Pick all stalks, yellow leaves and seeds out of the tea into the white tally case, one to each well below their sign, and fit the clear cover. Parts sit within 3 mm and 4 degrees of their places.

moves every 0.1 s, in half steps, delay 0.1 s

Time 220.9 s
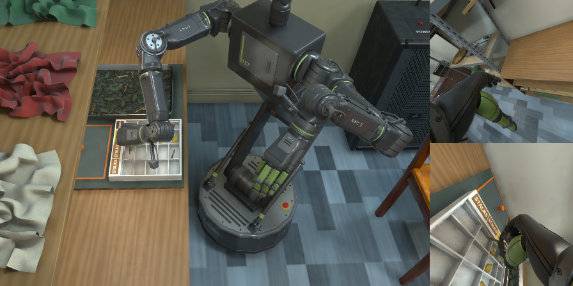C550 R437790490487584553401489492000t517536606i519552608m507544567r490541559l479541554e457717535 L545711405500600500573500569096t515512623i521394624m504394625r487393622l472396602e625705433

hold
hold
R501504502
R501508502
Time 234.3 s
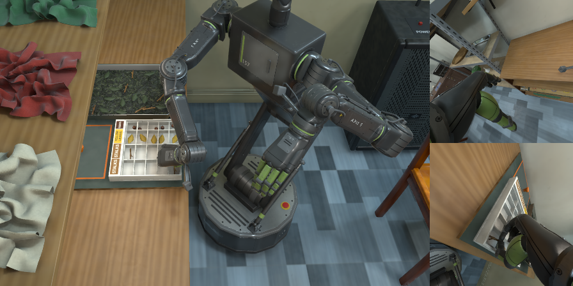C550 R478798476518583552402515509000t518537606i520553608m506544567r490541560l478541554e476732520 L545711405500600500573500569096t515512623i521394624m504394625r487393622l472396602e625704433

Rt500499500i500501500r500499500
Rt500496500i500503500r500500501
Rt500494502i500506500
Rt500496500i499509500m500500503r500500502l500499502
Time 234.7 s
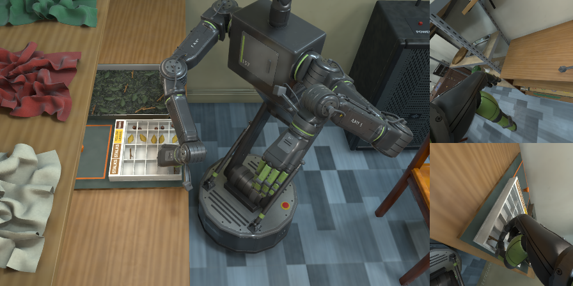C550 R478798475518583552402515509000t518535606i519555608m506544567r490541560l478541554e476732520 L545711405500600500573500569096t515512623i521394624m504394625r487393622l472396602e625704433

Rm500500505l500499504
Ri499504500m500500506r500500502
Ri499501500r500500502l501499503
Rr500500502l501500502
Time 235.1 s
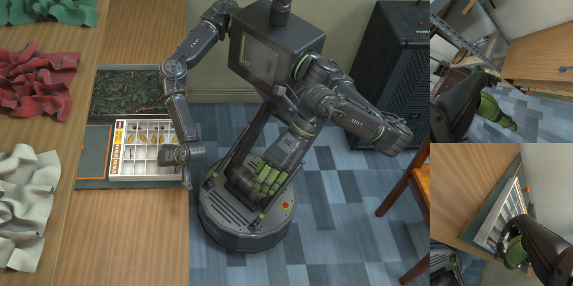C550 R478798475518583552402515509006t518532606i518562608m506543572r490541562l478539557e476732520 L545711405500600500573500569096t515512623i521394624m504394625r487393622l472396602e625704433

Rm500500501r500500502
R501494502r500500502l500500501
R501490502r500500502
R499484503
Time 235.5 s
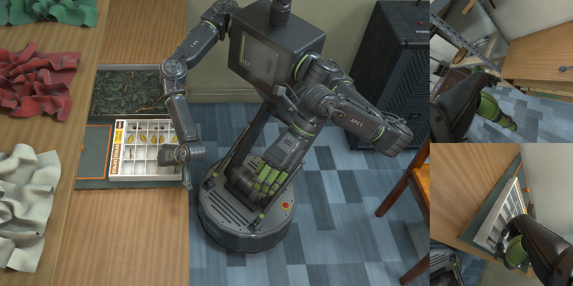C550 R478798475518583552402515509006t518532606i518563608m506543574r490541565l479539559e476732520 L545711405500600500573500569096t515512623i521394624m504394625r487393622l472396602e625704433

R498482505r500499501
R493484514498500501500
R487486524496500502500
R473488542492498502500
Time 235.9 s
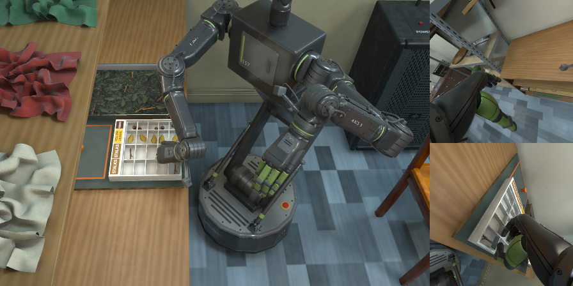C550 R476794478516585551401514508006t518532606i518563608m506543574r490540566l478539559e472730522 L545711405500600500573500569096t515512623i521394624m504394625r487393622l472396602e625704433

R461490558488498503500e434470552
R453492573487498504500e432446557
R447494583487498504500e431446573
R445496588488496503500e434462585
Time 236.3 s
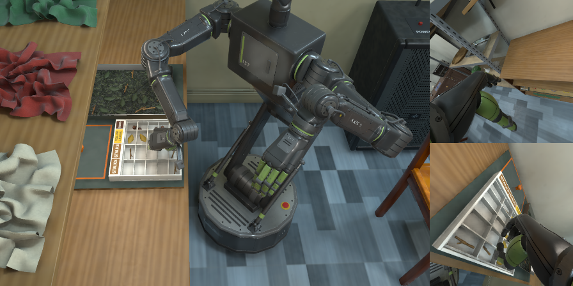C550 R466793492513589543401512506006t518532606i518563608m506543574r490540566l479539559e456721536 L544711406500600500573500569096t515512623i521394624m504394625r487393622l472396602e625705433

R442498592487496504500e439478595
R440498597487498504500
R438496603487498504500
R440498611487496506500
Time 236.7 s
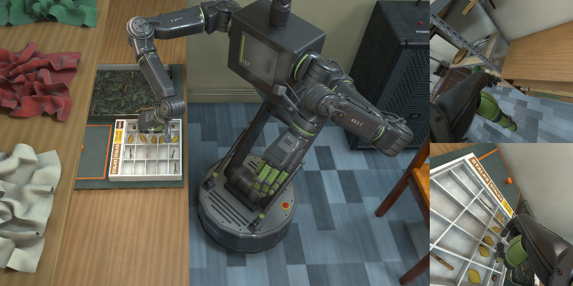C550 R453793512509594534400509502006t518532606i518563608m506543574r490540566l478539559e443716560 L544711405500600500573500569096t515512623i521394624m504394625r487393622l472396602e625704433

R442498616487496506500
R442498625487498504500
R445498630487498504500
R450498637485496505500
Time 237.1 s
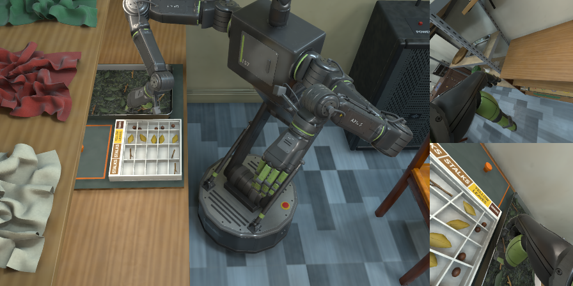C550 R439793538505597523400505499006t518532606i518563608m506543574r490540566l479539559e440714594 L544711405500600500573500569096t515512623i521394624m504394625r487393622l472396602e625705433

R456500641487496504500
R464500639487498504500
R472500635486498502500
R478500635486498502500
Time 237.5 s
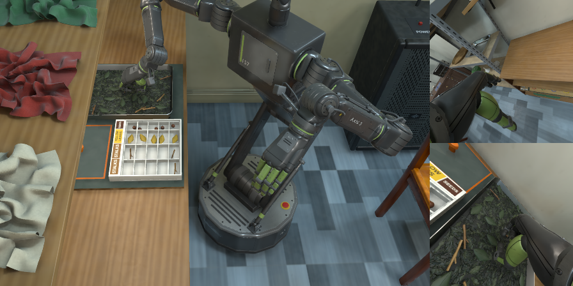C550 R431793567502599512400502496006t518532606i518563608m506543574r490540566l479539559e457718635 L544711406500600500573500569096t515512623i521394624m504394625r487393622l472396602e625705433

R484500629487498504500
R489504616487498504500
R493506596488498503500
R496508571491500504500
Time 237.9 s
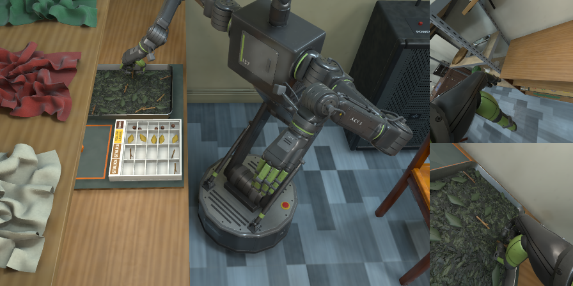C550 R428794591499600502400499494006t518532606i518563608m506543574r490540566l479539559e486722657 L545711406500600500573500569096t515512623i521394624m504394625r487393622l472396602e625704433

R497508544495500503500
R496506520
R498502505
hold
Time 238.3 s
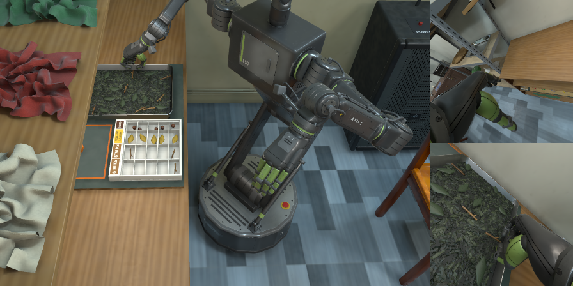C550 R427796597498600500400498493006t518532606i518563608m506543574r490540566l479539559e492722660 L544711406500600500573500569096t515512623i521394624m504394625r487393622l472396602e625704433

hold
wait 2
R501498497
R502498495
hold
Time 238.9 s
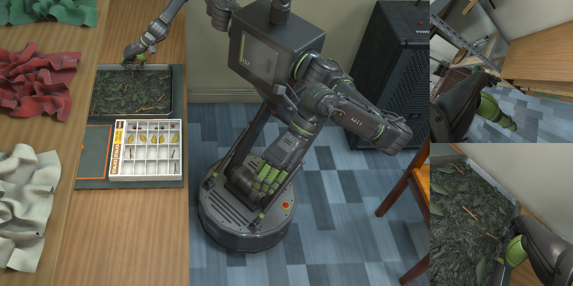C550 R427796597498600500400498494006t518532606i518563608m506543574r490540566l479539559e492722660 L544711406500600500573500569096t515512623i521394624m504394625r487393622l472396602e625704433

hold
hold
R497510488
R495522476
R492524470
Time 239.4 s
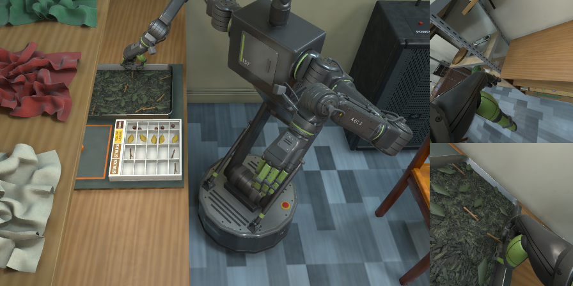C550 R427797595498600500400498494006t518532606i518563608m506543574r490540566l479539559e488722658 L545711406500600500573500569096t515512623i521394624m504394625r487393622l472396602e625704433

R493522472
R497514484
hold
hold
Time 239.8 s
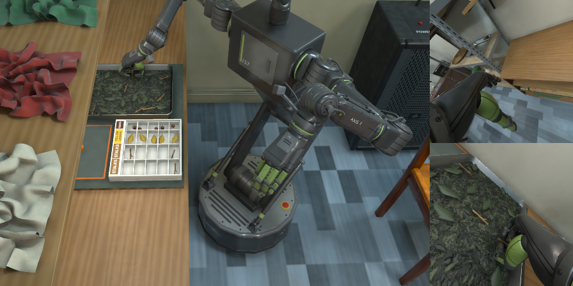C550 R426801590498600500400498494006t517532606i518562607m506543574r490540566l479539559e482723655 L544711406500600500573500569096t515512623i521394624m504394625r487393622l472396602e625704433

Rt500504501i500496501
hold
Ri501495500
R500500500t500502500i501495500
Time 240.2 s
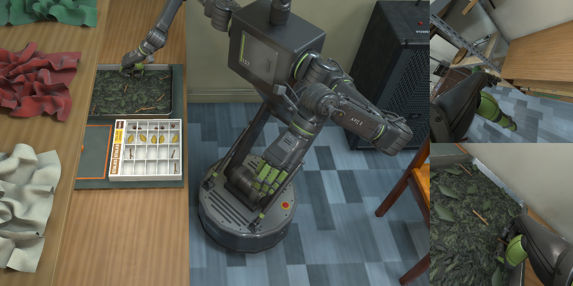C550 R426801590498600500400498494001t517535606i518559608m506543574r490540566l479539559e482723655 L544711406500600500573500569096t515512623i521394624m504394625r487393622l472396602e625704433

Ri501495500
Rt500501500i500495500
Rt500498500i499500500
Rt500501499i500498499m500500499r500500499l500500499
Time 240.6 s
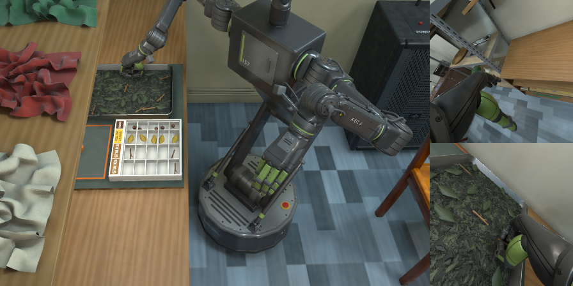C550 R425801590498600500400498494000t517537606i519554608m506543574r490540566l479539559e482723655 L544711406500600500573500569096t515512623i521394624m504394625r487393622l472396602e625704433

Rm500500497r500500497l501500497
Rt500503499i500497499
Rm500500497r500500497l501501497
Rm500500497r500500497
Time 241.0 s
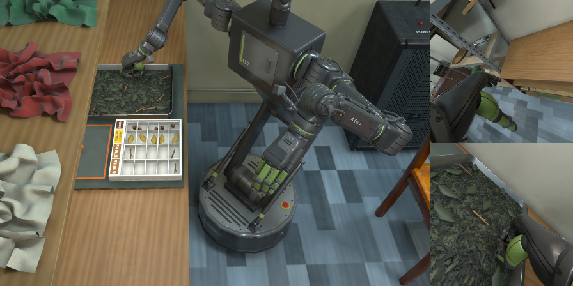C550 R425801590498600500400498494000t517537606i519553607m506543571r490540563l479539556e482723655 L544711406500600500573500569096t515512623i521394624m504394625r487393622l472396602e625704433

Rm500500497l500501498
Rm500500497r500501498
Rm500501498l500501498
hold
Rr499501499
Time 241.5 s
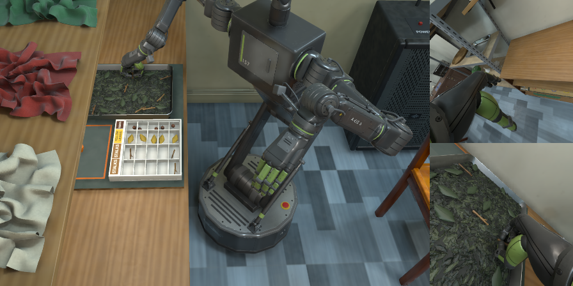C550 R426801590498600500400498494000t517537606i519553607m507544567r490541560l479541553e482723655 L544711406500600500573500569096t515512623i521394624m504394625r487393622l472396602e625704433

hold
hold
R506476488497500499500
R511454468496500500500e504506503
R517444443491500500500
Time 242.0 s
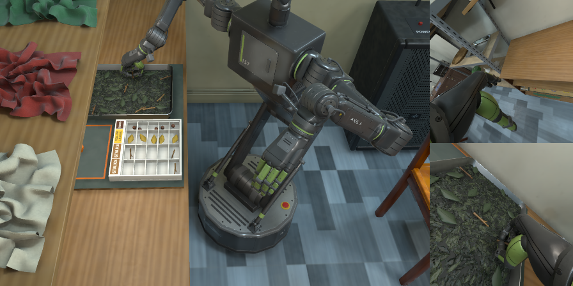C550 R427797587498600498400498494000t517537606i519553608m507544567r490541559l479541553e483723655 L544711406500600500573500569096t515512623i521394624m504394625r487393622l472396602e625705433

R523446418488502499500
R529466398488502497500
R532486385486502498500
R534498382486502498500
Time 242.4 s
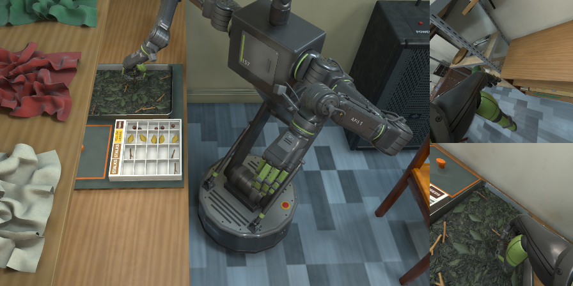C550 R433789566499599489400499495000t517537606i519553608m507544567r490541559l479541553e468721646 L545711406500600500573500569096t515512623i521394624m504394625r487393622l472396602e625705433

R540500379486502498500
R544498379484502499500
R547496380484502499500
R550498383483502497500
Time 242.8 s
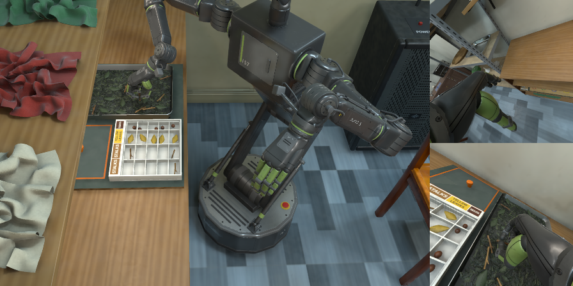C550 R442789539500598478400499497000t517537606i519553608m507544567r490541559l479541553e447718620 L544711406500600500573500569096t515512623i521394624m504394625r487393622l472396602e625705433

R551498385483502497500
R554498386486502498500
R555498387486502498500e478510362
R555498392484500499500e493504368
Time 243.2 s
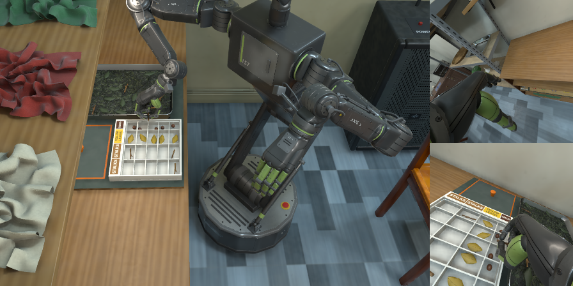C550 R454790513502594467400501499000t517537606i519553608m507544567r490541559l479541553e440720590 L544711406500600500573500569096t515512623i521394624m504394625r487393622l472396602e625705433

R554498395484500499500e502506379
R548502406486502498500e511518397
R542506420486502498500e516524417
R531508443488500499500
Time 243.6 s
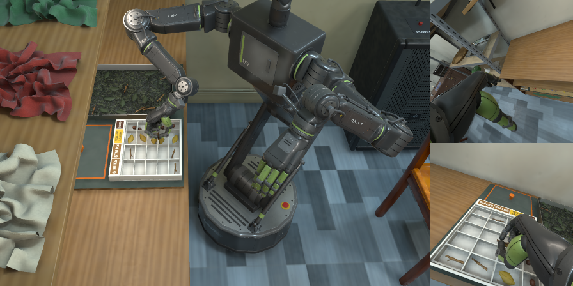C550 R464790491502590457400503500000t517537606i519553608m507544567r490541559l479541553e442723567 L545711405500600500573500569096t515512623i521394624m504394625r487393622l472396602e625704433

R518506467
R509502487
R504500498498500501500
hold
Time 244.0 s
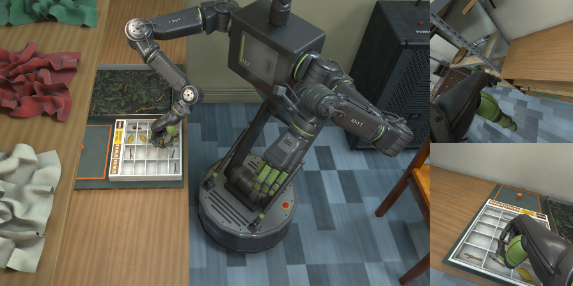C550 R467791486502589455400502500000t517537606i519553608m507544567r490541559l479541553e443725562 L545711405500600500573500569096t515512623i521394624m504394625r487393622l472396602e625704433

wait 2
R499498503
R498498505
R496496506
hold
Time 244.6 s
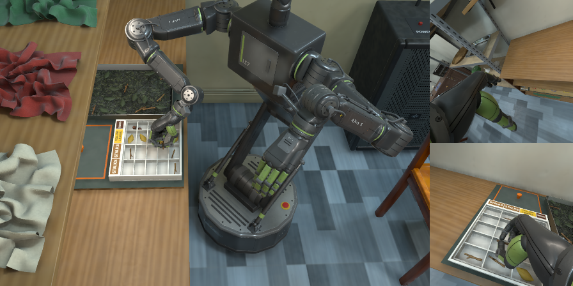C550 R467791486502589455400502500000t517537606i519553608m507544567r490541559l479541553e443725562 L545711405500600500573500569096t515512623i521394624m504394625r487393622l472396602e625704433

hold
hold
R501504502
R501510502
R499518503
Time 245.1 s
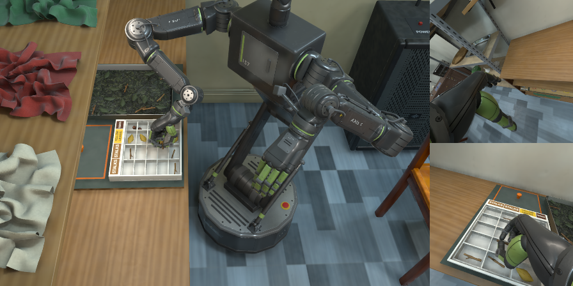C550 R467792486502589455400502500000t517537606i519553608m507544567r490541559l479541553e443726562 L545711405500600500573500569096t515512623i521394624m504394625r487393622l472396602e625704433

R500522504
R499524503
R499524503
R499520503
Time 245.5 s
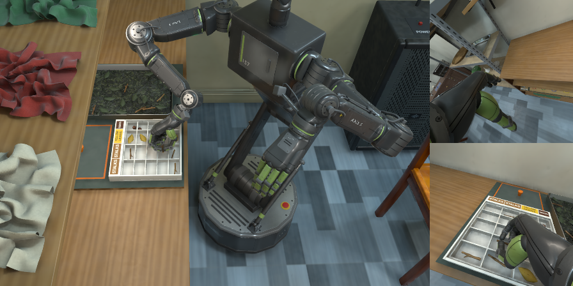C550 R466799487502589455400502500000t517537606i519553608m507544567r490541559l479541553e444729562 L544711405500600500573500569096t515512623i521394624m504394625r487393622l472396602e625704433

R499512503
hold
hold
hold
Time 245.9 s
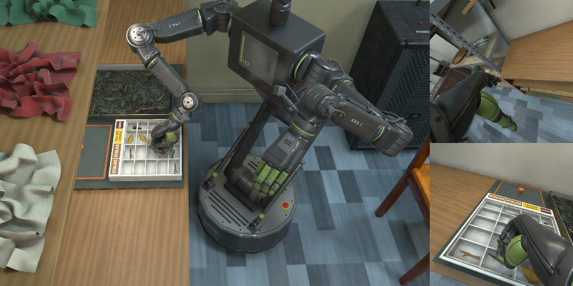C550 R466800487502589455400502500000t517537606i519553608m507544567r490541559l479541553e444730562 L545711405500600500573500569096t515512623i521394624m504394625r487393622l472396602e625704433

Rt500501499
Rt500499500i500499500
Rt500498500i500502500
Rt500496500i499505500
Rt500495501i499509500m500500502r500500502l500499501
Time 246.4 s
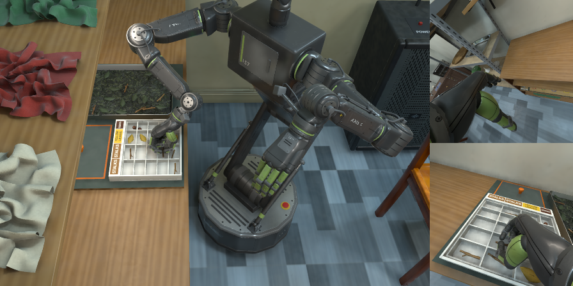C550 R466800487502589455400502500000t517535606i519555607m507544567r490541559l479541553e444730562 L545711405500600500573500569096t515512623i521394624m504394625r487393622l472396602e625704433

Rt500497500r500500503l500498503
Rm500501503r500500503
Ri500502500m500500502r500500503l501499503
Rm500499505l501499502
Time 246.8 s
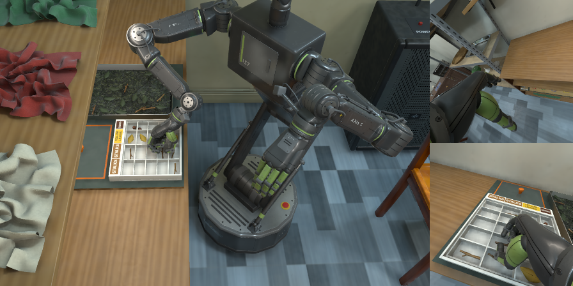C550 R466800487502589455400502500006t517532606i518562608m507545570r490541563l478539556e444730562 L545711405500600500573500569096t515512623i521394624m504394625r487393622l472396602e625704433

Rr500500502l500500502
Rr500500502l500500502
R501494502
R501488502r500499501
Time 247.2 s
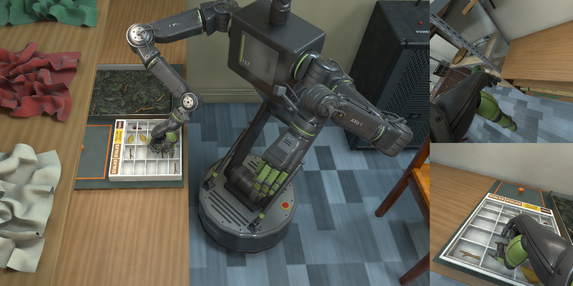C550 R466800487502589455400502500006t517532606i518563608m507544574r490541565l479539559e444730562 L545711405500600500573500569096t515512623i521394624m504394625r487393622l472396602e625704433

R501482502r500499501
R495480507
R483482515502500499500m500500501
R465484530506502499500
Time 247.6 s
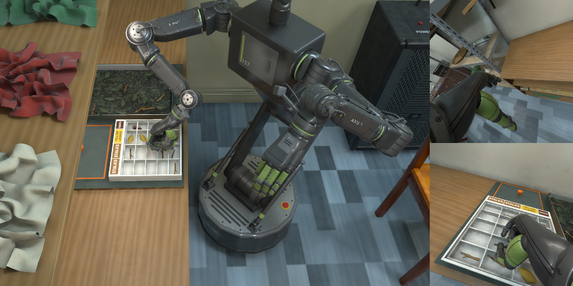C550 R465796488502589455400503500006t517532606i518563608m507544574r490540566l479539559e443727564 L545711405500600500573500569096t515512623i521394624m504394625r487393622l472396602e625704433

R446484546512502501500
R430486558514502502500
R419492567516502501500
R414498570516502501500
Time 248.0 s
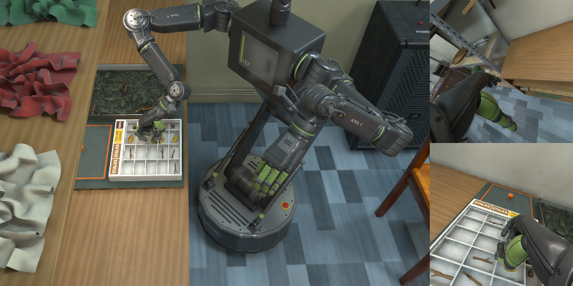C550 R450794499501594465400502502006t517532606i518563608m507544574r490540566l479539559e440721578 L544711405500600500573500569096t515512623i521394624m504394625r487393622l472396602e625704433

R410498572516502501500e496470575
R412498571518502500500
R414496570519502502500
R414496570517502503500
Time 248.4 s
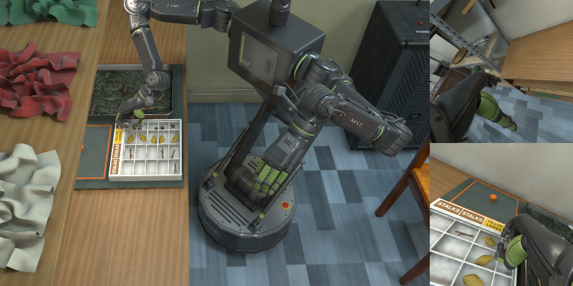C550 R428794517499598479400500503006t517532606i518563608m507544574r490540566l479539559e440716594 L544711406500600500573500569096t515512623i521394624m504394625r487393622l472396602e625705433

R412498571516502501500
R410498572518502500500
R412498571519502502500
R416500566517502503500e507492523
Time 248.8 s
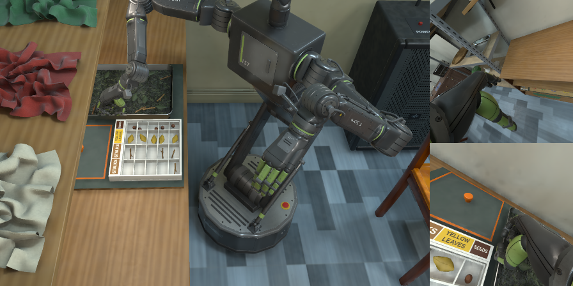C550 R411794530499599490400499504006t517532606i518563608m507544574r490540566l479539559e442715605 L544711406500600500573500569096t515512623i521394624m504394625r487393622l472396602e625705433

R425504560514502502500e504490513
R441506548512502501500e503500510
R459508535509500500500e501502502
R478508519505500502500e499504498
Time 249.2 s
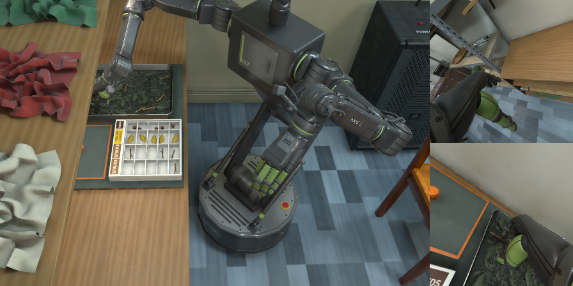C550 R397796541499600499400499505006t517532606i518563608m507544574r490540566l479539559e443714607 L544711406500600500573500569096t515512623i521394624m504394625r487393622l472396602e625705433

R495500507
hold
hold
R500498500
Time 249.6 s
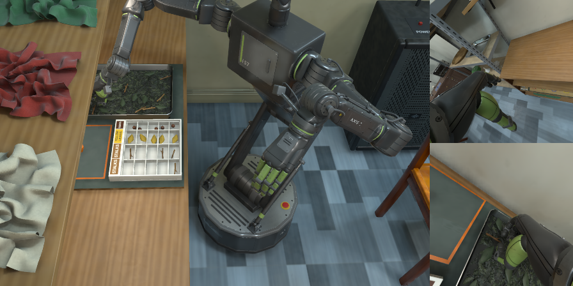C550 R397796542498600500400498505006t517532606i518563608m507544574r490540566l479539559e443714608 L544711406500600500573500569096t515512623i521394624m504394625r487393622l472396602e625705433

hold
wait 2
R503498501
R504498500
hold
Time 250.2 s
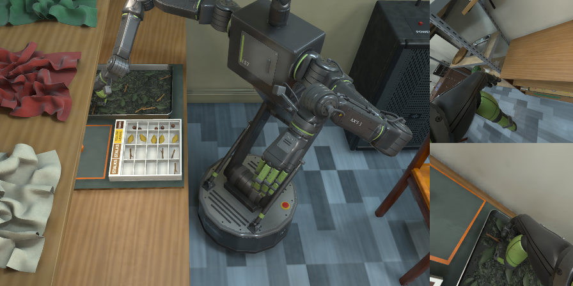C550 R396796542498600500400498505006t517532606i518563608m507544574r490540566l479539559e443714608 L544711406500600500573500569096t515512623i521394624m504394625r487393622l472396602e625705433

hold
hold
R497508490500510500500
R493518477500518500500
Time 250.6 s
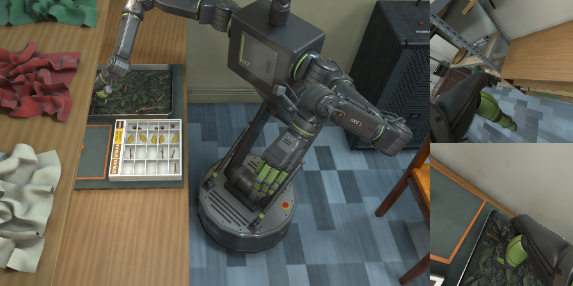C550 R396797541498600500400498508006t517532606i518563608m507544574r490540566l479539559e442715606 L544711406500600500573500569096t515512623i521394624m504394625r487393622l472396602e625705433

R492524470500522500500
R494522474500520500500
R498512486500512500500
hold
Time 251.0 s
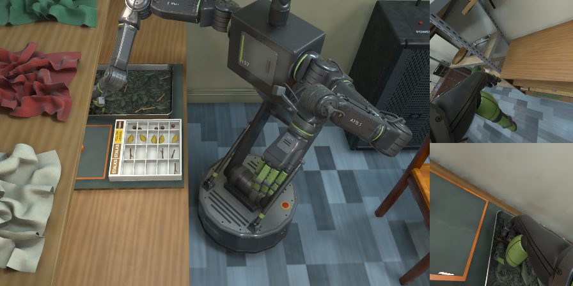C550 R395802535498600500402498521006t517532606i518562607m507544574r490540566l479539559e440717596 L544711405500600500573500569096t515512623i521394624m504394625r487393622l472396602e625705433

hold
Rt501499501
hold
hold
hold
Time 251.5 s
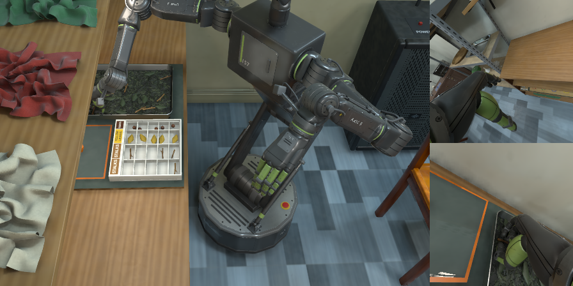C550 R395802536498600500402498521006t518532606i518563607m507544574r490540566l479539559e440717596 L544711406500600500573500569096t515512623i521394624m504394625r487393622l472396602e625705433

R499500503
Rt500499501
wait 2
R501500502t500505500i500496500
R501498502
Ri500495500
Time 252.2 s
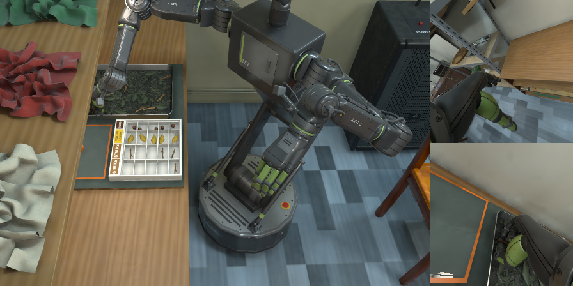C550 R395802536498600500402498521002t518535606i518560608m507544574r490540566l479539559e440717596 L544711406500600500573500569096t515512623i521394624m504394625r487393622l472396602e625705433

Ri501495500
Ri501495500
Rt500496500i501495500
Ri500496500
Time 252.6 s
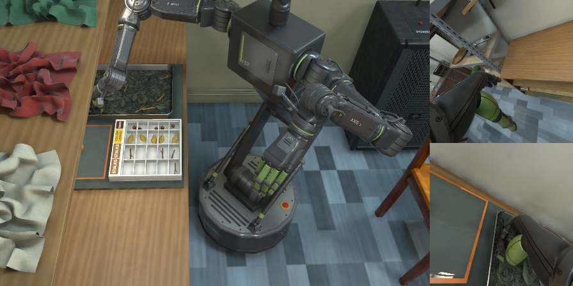C550 R395802536498600500402498521000t518536606i519554608m507544574r490540566l479539559e440717596 L544711406500600500573500569096t515512623i521394624m504394625r487393622l472396602e625705433

Rt500501499i500499499m500500499r500500499
Rt500504499i500499499m500500497r500500497l501501498
hold
Rt500503499m500500497r500500497l501500497
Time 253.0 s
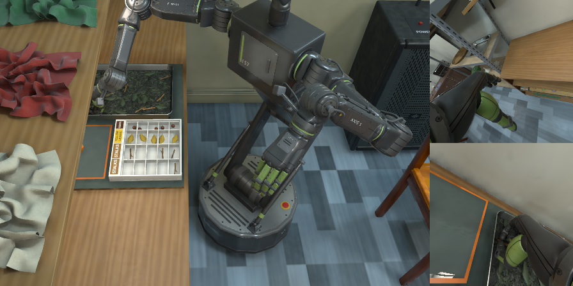C550 R395802536498600500402498521000t518536606i519553607m507544572r490540564l479539558e440717596 L544711406500600500573500569096t515512623i521394624m504394625r487393622l472396602e625705433

Ri500498499m500500497r500500497l500500498
R501496502m500500497r500500497l500500498
R501480502m500500497r500501498l500501498
R503460501m500500497r500501498
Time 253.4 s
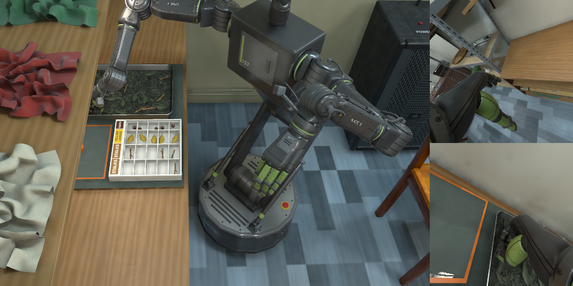C550 R395800536498600500402498521000t518536606i519553607m507544568r490540561l479540555e440716596 L544711406500600500573500569096t515512623i521394624m504394625r487393622l472396602e625705433

R513450494498500501500l500501499
R526454485496498500500
R548470470491496500500
R566490457487496502500
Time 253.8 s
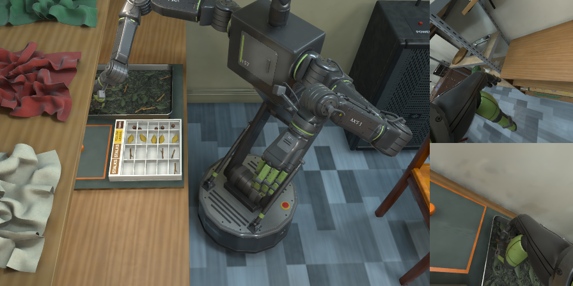C550 R400792532498600497402498519000t518536606i519553607m507544566r490541560l478541554e441713599 L544711406500600500573500569096t515512623i521394624m504394625r487393622l472396602e625705433

R579498447485494501500e497500479
R588500443483492501500e496496473
R593500440483492501500e495504471
R593500440482492500500e495510467
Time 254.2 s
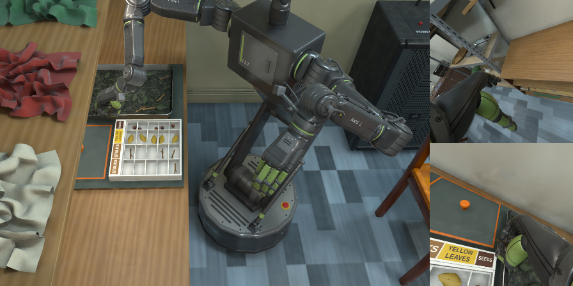C550 R419792519497599485401499515000t518536606i519553607m507544566r490541560l478541554e440713593 L544711406500600500573500569096t515512623i521394624m504394625r487393622l472396602e625704433

R591498441482492500500e496508455
R591498441482492500500
R591500441482492500500
R593500440482490500500
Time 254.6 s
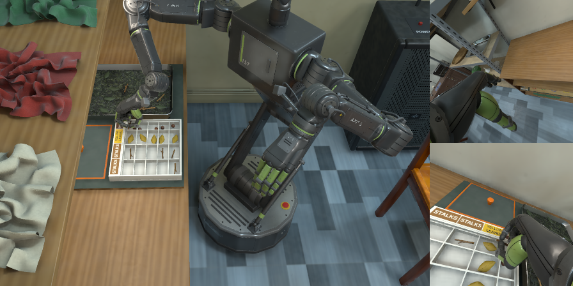C550 R439791505498596472400501509000t518536606i519553607m507544566r490541560l478541554e439716583 L544711406500600500573500569096t515512623i521394624m504394625r487393622l472396602e625704433

R590500442482490500500
R588500443481492498500
R581498448484494499500
R572498455486494498500e515516438
